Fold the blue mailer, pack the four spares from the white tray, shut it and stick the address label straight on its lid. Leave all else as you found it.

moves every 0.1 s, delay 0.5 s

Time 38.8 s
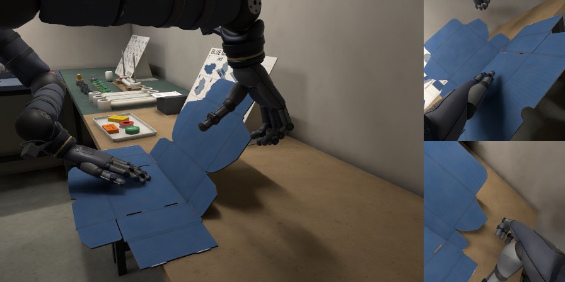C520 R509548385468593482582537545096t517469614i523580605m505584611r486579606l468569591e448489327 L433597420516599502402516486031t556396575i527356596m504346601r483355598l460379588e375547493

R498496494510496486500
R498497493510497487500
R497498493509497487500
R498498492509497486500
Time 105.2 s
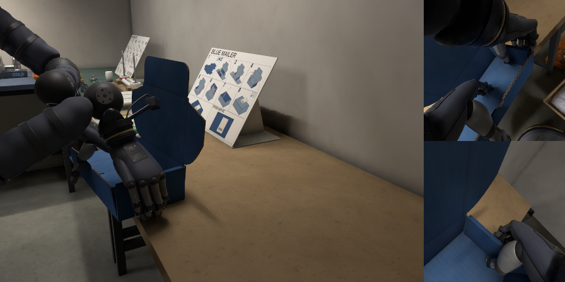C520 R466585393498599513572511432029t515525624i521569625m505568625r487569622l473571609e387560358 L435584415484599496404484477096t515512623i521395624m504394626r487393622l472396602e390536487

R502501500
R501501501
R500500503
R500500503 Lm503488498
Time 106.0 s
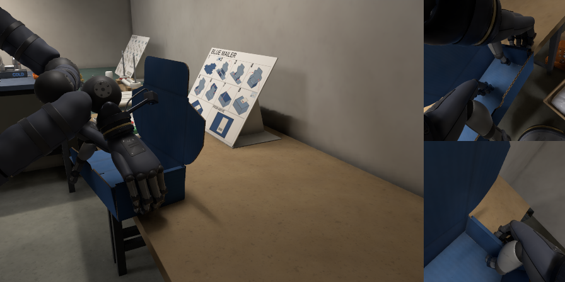C520 R465582394498599513572510432029t515525624i521569625m505568625r487569622l473571609e388560358 L435584415484599496404484477096t515512623i521395624m504394626r487393622l472396602e390536487

R503462500500498500500
R503463500500495500500e516500511
R502474500500491500500e505501513
R501488500499486500500e497500501
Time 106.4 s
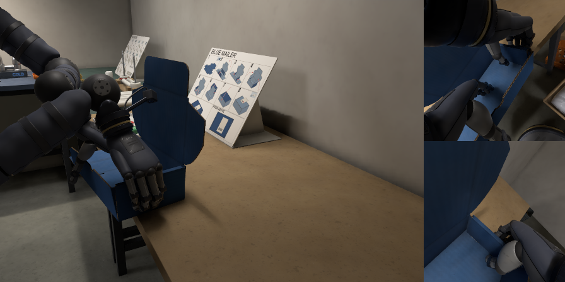C520 R464580395498599513572510432029t515525624i521569625m505568625r487569622l473571609e388560359 L435584415484599496404484477096t515512623i521395624m504394625r487393622l472396602e390536487

R501498500499483499500e495498487
R502501499499482499500
R502500499499481499500
R502500499499481499500 Lm503489499
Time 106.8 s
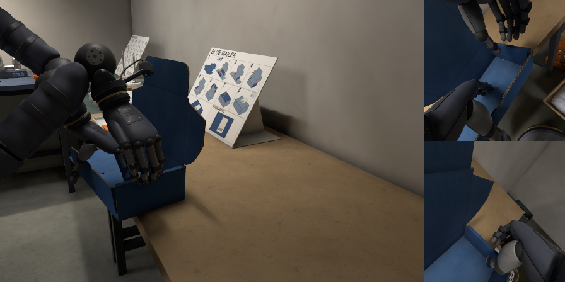C520 R464565395498599513577510437029t515525624i521569625m505568625r487569622l473571609e394561363 L435584415484599496404484477096t515512623i521395624m504394625r487393622l472396602e390536487

R502500499499482499500
R502501499499482499500
R503500499499482498500
R502500499500482499500
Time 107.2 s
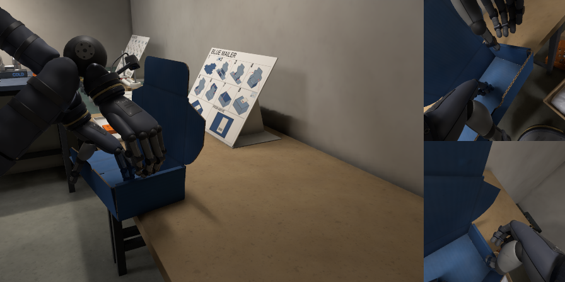C520 R463564395496599510591508460029t515525624i521569625m505568625r487569622l473571609e392559357 L435584415484599496404484477096t515512623i521395624m504393625r487393622l472396602e390536487

R503500498500482499500
R503500498499482499500 Lm503489500
R503500498499482499500
R503500498499482499500
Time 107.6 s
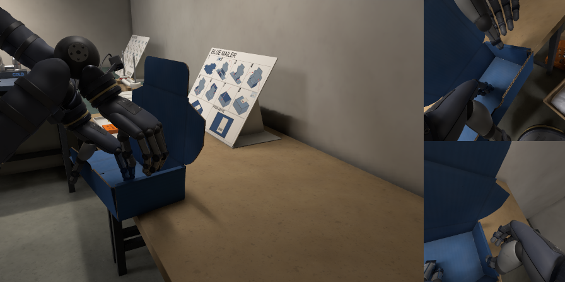C520 R463563394496600507599505486029t515525624i521569625m505568625r487569622l473571609e391557348 L435584415484599496404484477096t515512623i521395624m504393625r487393622l472396602e390536487

R504500497499482499500
R504500497499482499500
R504500498500482499500
R504500498500482499500 Lm503488499
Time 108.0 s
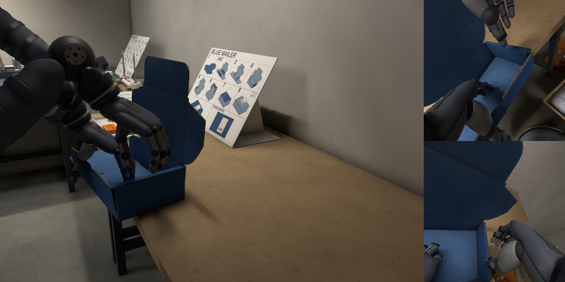C520 R463562394496600505599503513029t515525624i521569625m505568625r487569622l473571609e391553339 L435584415484599496404484477096t515512623i521395624m504394625r487393622l472396602e390536487

R505500498499482499500
R505500497499482499500
R505500497499482499500 Lm503488498
R505501498499482499500
